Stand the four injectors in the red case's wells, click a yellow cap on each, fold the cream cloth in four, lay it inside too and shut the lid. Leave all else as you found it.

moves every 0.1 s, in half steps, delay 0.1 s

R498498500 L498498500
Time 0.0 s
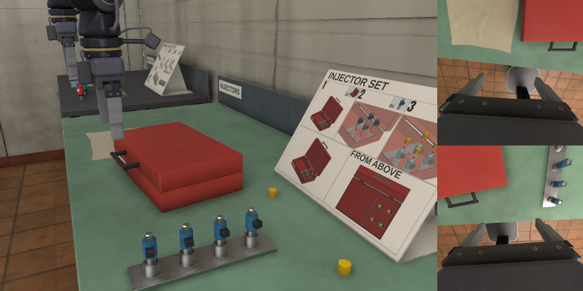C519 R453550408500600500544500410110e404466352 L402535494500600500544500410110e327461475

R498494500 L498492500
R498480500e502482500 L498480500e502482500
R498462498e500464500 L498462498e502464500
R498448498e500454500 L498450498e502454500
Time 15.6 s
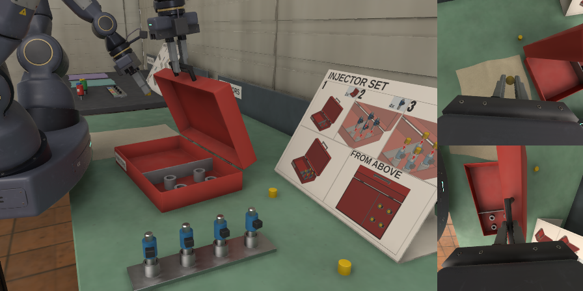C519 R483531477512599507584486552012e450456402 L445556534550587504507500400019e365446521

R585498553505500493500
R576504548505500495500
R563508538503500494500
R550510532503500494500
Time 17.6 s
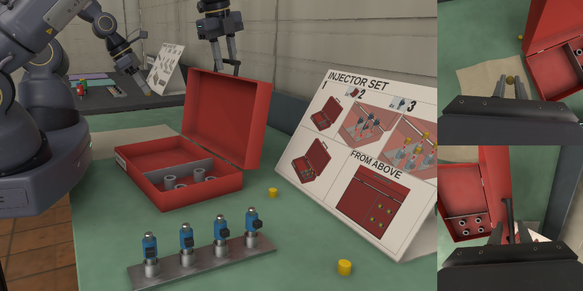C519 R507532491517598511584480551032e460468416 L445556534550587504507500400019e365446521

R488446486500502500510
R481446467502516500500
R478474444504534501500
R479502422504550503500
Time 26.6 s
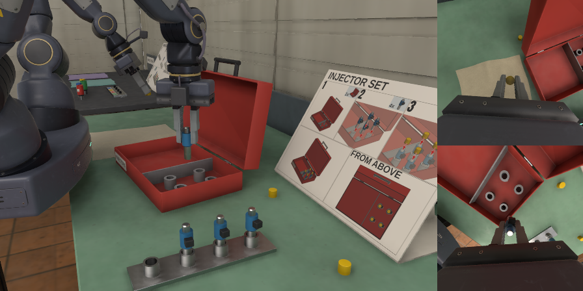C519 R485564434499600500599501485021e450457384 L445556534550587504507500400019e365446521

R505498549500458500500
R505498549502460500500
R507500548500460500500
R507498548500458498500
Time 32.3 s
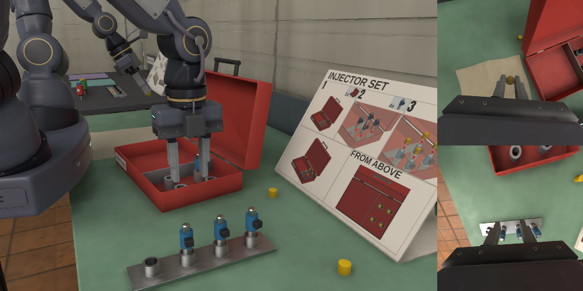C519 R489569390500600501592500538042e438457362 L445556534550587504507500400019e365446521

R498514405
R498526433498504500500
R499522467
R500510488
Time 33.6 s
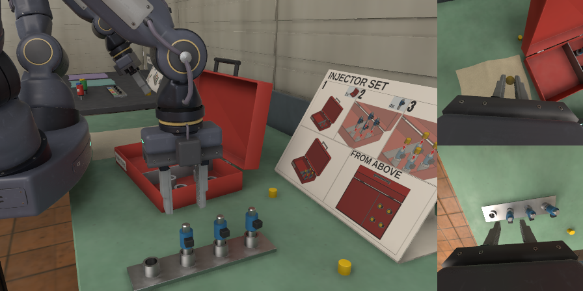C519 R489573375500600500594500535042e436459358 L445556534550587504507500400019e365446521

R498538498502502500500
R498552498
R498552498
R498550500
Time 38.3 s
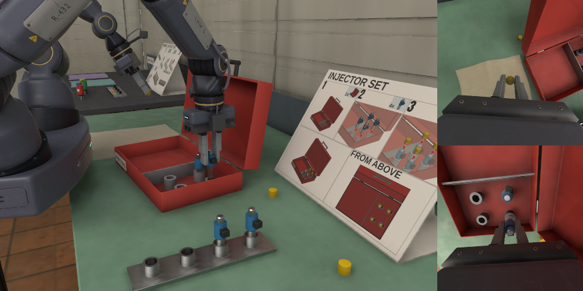C519 R496582446500600500586500552021e468473392 L445556534550587504507500400019e365446521

hold
hold
R500498498
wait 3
R498500498
R498502498
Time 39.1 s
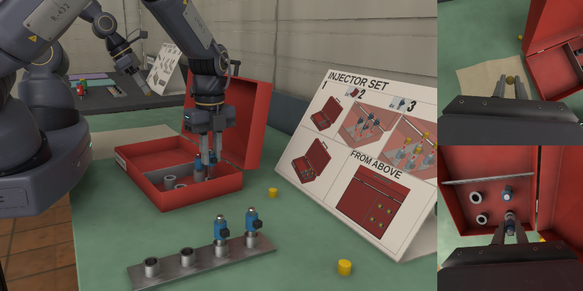C519 R497582445500600500586500552021e468473392 L445556534550587504507500400019e365446521

R498504498
R498506498
R498508498
R498510498
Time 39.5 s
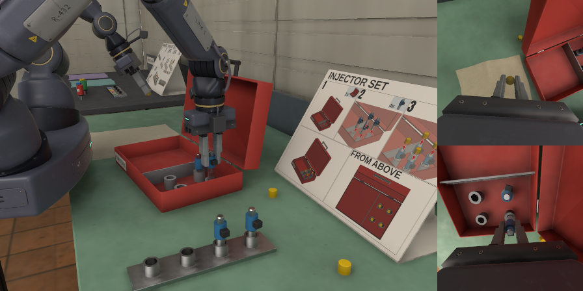C519 R497583445500600500586500552021e468474392 L445556534550587504507500400019e365446521

R498510500
R498510500
R498510500
R498510498
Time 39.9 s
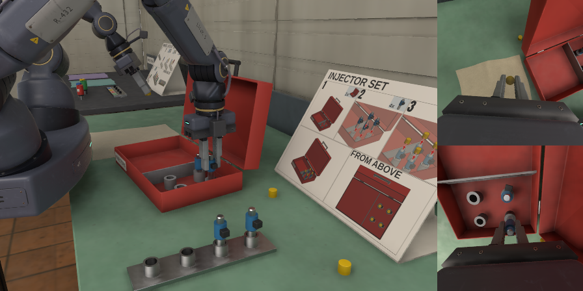C519 R497586445500600500586500552021e469475393 L445556534550587504507500400019e365446521

R498510498
R498510500
R498510500
R498508500
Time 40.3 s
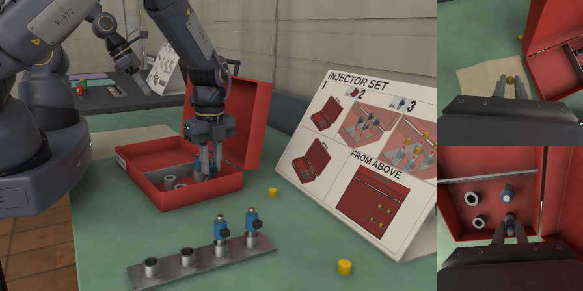C519 R496588445500600500586500552021e470477394 L445556534550587504507500400019e365446521

R498506498500498500521
hold
R500500498
hold
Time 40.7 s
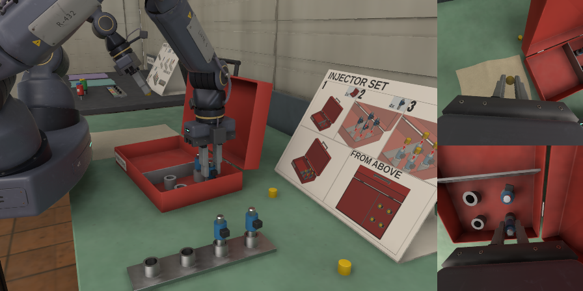C519 R497589445500600500585500552042e470477394 L445556534550587504507500400019e365446521

hold
hold
hold
hold
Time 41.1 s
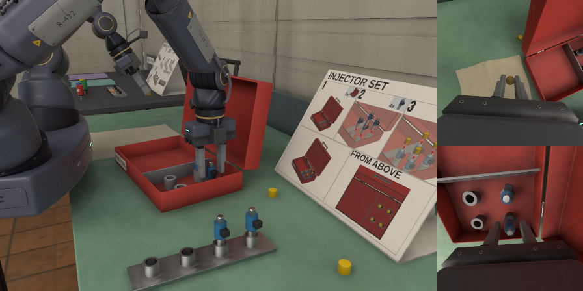C519 R497589445500600500585500552042e471477394 L445556534550587504507500400019e365446521

hold
hold
R498470500
R498438498
R500412486
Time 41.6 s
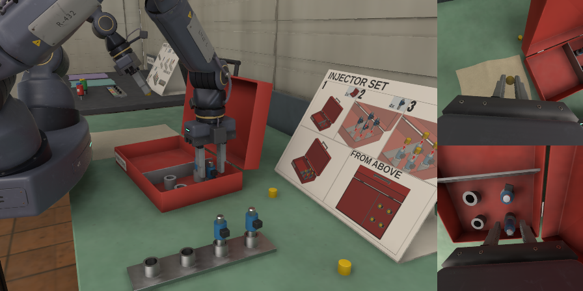C519 R497583445500600500585500552042e468474392 L445556534550587504507500400019e365446521

R501410468500502500500
R503432436e460466442
R506464408500502500500e464478432
R508486390500502500500
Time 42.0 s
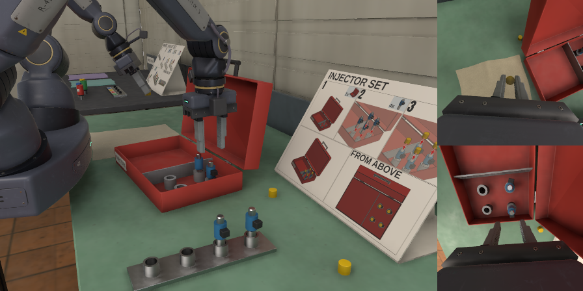C519 R498570434500600500586500551042e460467381 L445556534550587504507500400019e365446521

R509494386500504500500
R508496388
R508496390498504500500
R508496390
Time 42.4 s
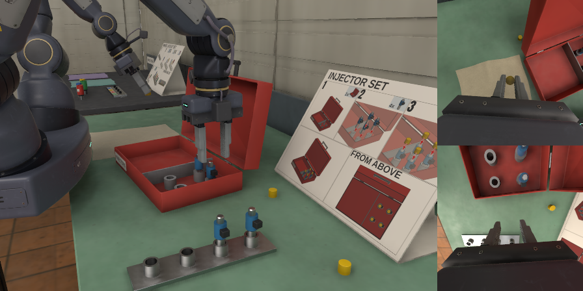C519 R500569411501600500587499549042e452464369 L445556534550587504507500400019e365446521

R508498388500502500500
R508498388500502500500
R508500394500504500500
R504512416
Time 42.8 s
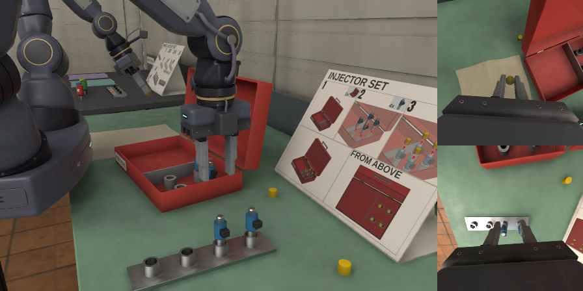C519 R501569391500600500588500548042e445463360 L445556534550587504507500400019e365446521

R502526444
R500524470
hold
hold
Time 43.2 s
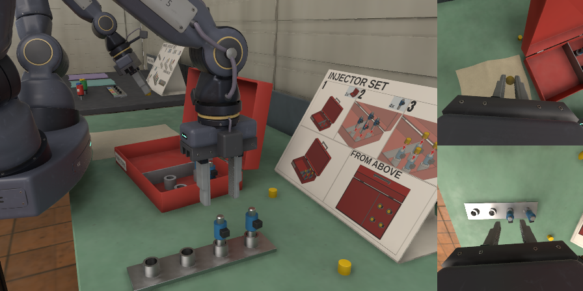C519 R502573381500600500588500547042e445465358 L445556534550587504507500400019e365446521

hold
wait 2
R498498502
hold
R498498502
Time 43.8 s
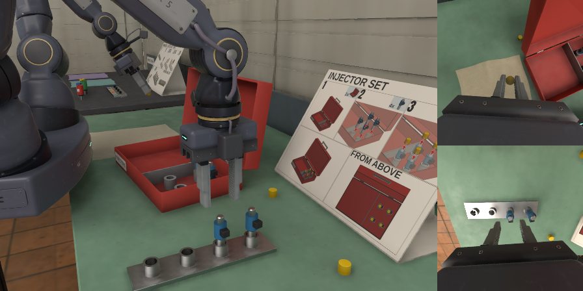C519 R502573381500600500588500547042e445465358 L445556534550587504507500400019e365446521

hold
hold
R498518500
R498538502
R498552502
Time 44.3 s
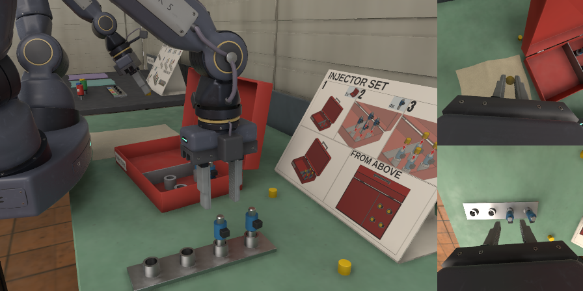C519 R502577381500600500588500547042e448467358 L445556534550587504507500400019e365446521

R498550502
R498550500
R498544500
R498526500
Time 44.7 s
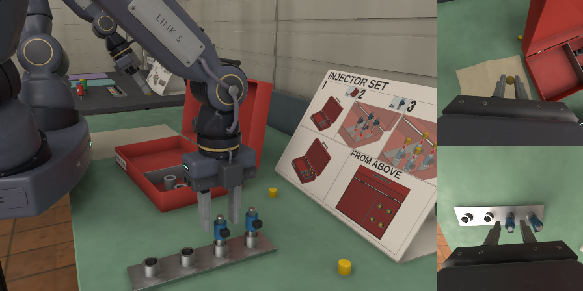C519 R502588381500600500588500547042e453472357 L445556534550587504507500400019e365446521

R498510500
R498500500500500500500
R498498500500500500471
hold
hold
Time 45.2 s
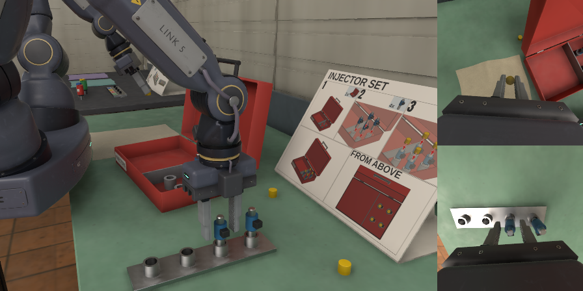C519 R502588381500600500588500547036e454472357 L445556534550587504507500400019e365446521

hold
hold
hold
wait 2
R498476500
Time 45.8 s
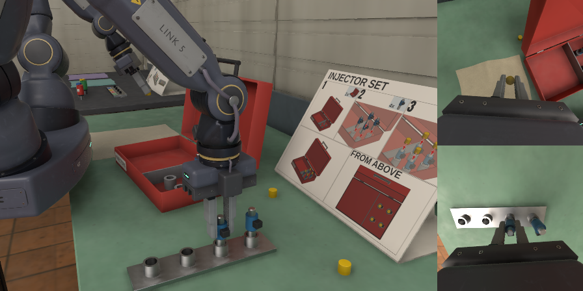C519 R502588381500600500588500547021e454472358 L445556534550587504507500400019e365446521

R498452500
R498422502
R495406505
R485406530500498500500
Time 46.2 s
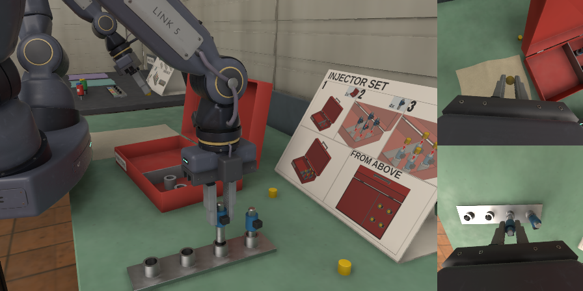C519 R502577381500600500588500547021e446465358 L445556534550587504507500400019e365446521

R471424558
R459454589500498502500
R453480602500498502500e498486524
R448498606
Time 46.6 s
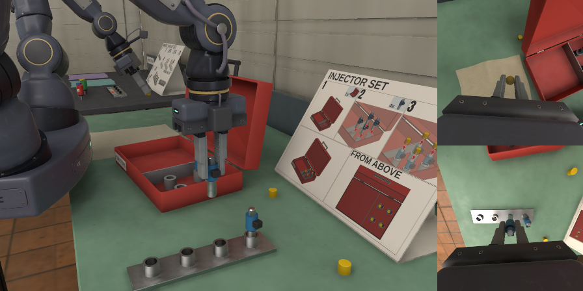C519 R496564395500600499588500548021e442459363 L445556534550587504507500400019e365446521

R448500607502498500500
R448498607502496500500
R448498607
R450500608500498500500
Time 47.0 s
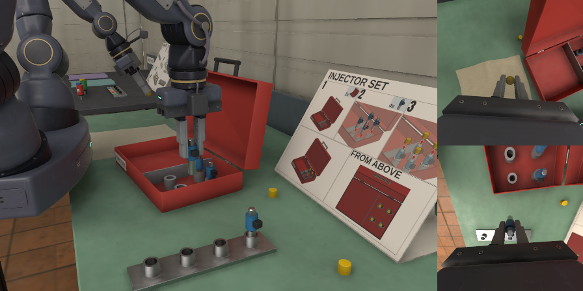C519 R485564419500600500587500550021e445458371 L445556534550587504507500400019e365446521

R447500609
R448502607500498500500
R451510600
R462538579502498500500
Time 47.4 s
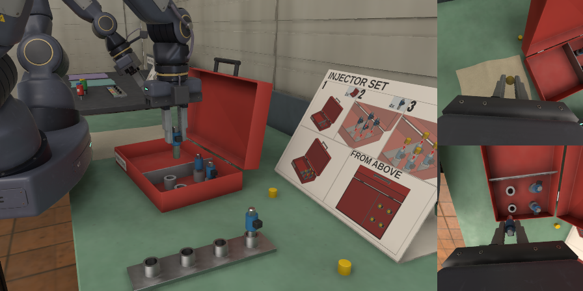C519 R476565439500600499586501551021e452459384 L445556534550587504507500400019e365446521

R477564549
R489580521
R495572505
R496546499
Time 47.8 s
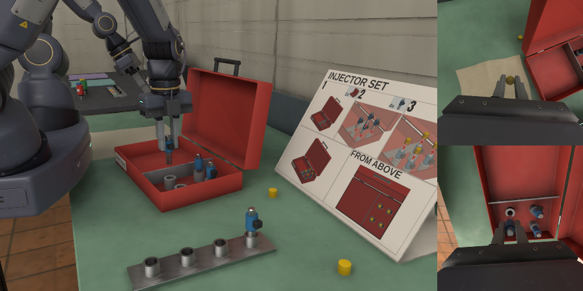C519 R472580448499600500586501551021e461465394 L445556534550587504507500400019e365446521

R498514498
hold
hold
hold
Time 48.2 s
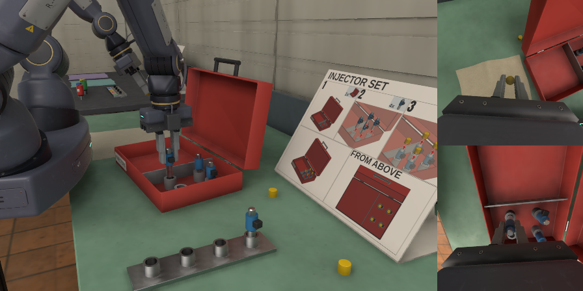C519 R472582448500600500586500552021e462466395 L445556534550587504507500400019e365446521

hold
hold
R498498498
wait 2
R498500498
R498502498
R498506498
R498508498
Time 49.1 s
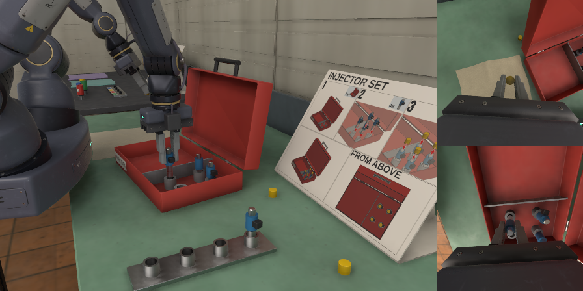C519 R472582448500600500586500552021e462466395 L445556534550587504507500400019e365446521

R498510498
R498510500
R498510500
R500508500
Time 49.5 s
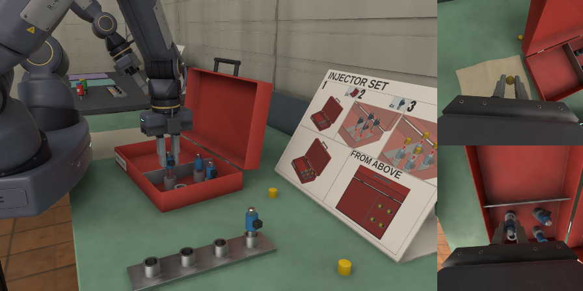C519 R472584448499600500586500552021e463468396 L445556534550587504507500400019e365446521

R498508498
R498510498
R498510498
R498510500
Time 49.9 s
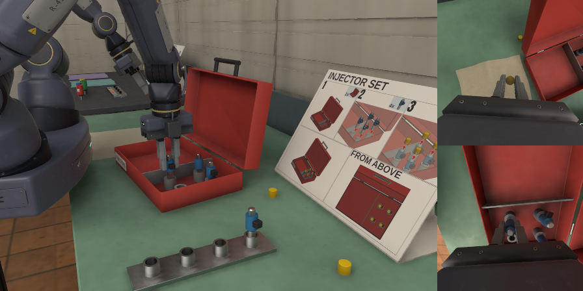C519 R472587448500600500586500552021e464469397 L445556534550587504507500400019e365446521

R498510500
R498510500
R498508498500500500521
hold
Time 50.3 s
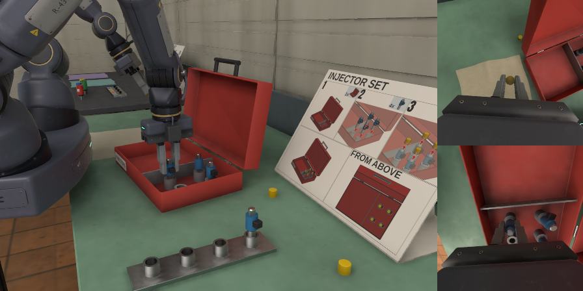C519 R472589448500600500586500552021e465470398 L445556534550587504507500400019e365446521

hold
hold
hold
hold
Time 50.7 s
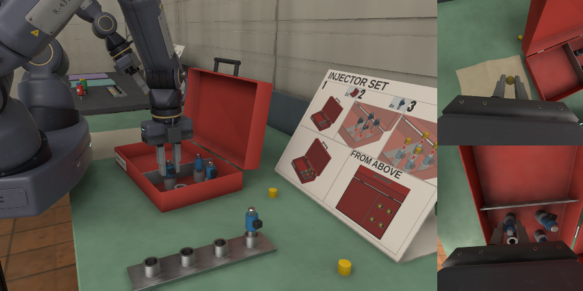C519 R472589448499600500586501551039e465470398 L445556534550587504507500400019e365446521

hold
hold
hold
hold
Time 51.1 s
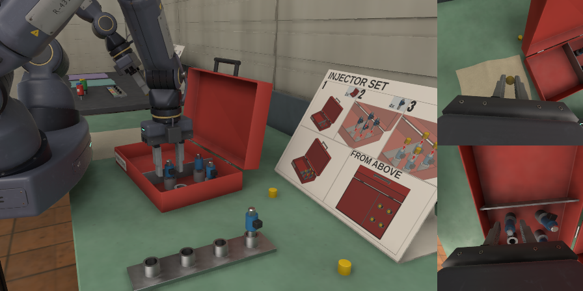C519 R472589448499600500586501551042e465470398 L445556534550587504507500400019e365446521

hold
hold
R500470500
R500440498
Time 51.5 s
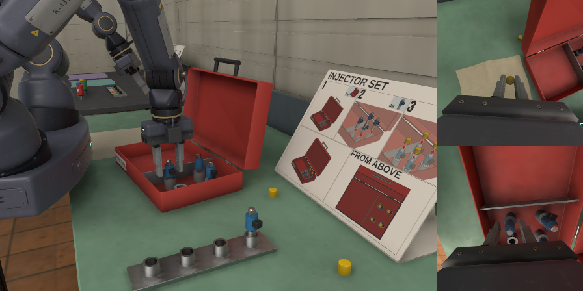C519 R472588448499600500586501551042e464469398 L445556534550587504507500400019e365446521

R508412489
R516410474
R536432451500498500500
R551464429500496500500
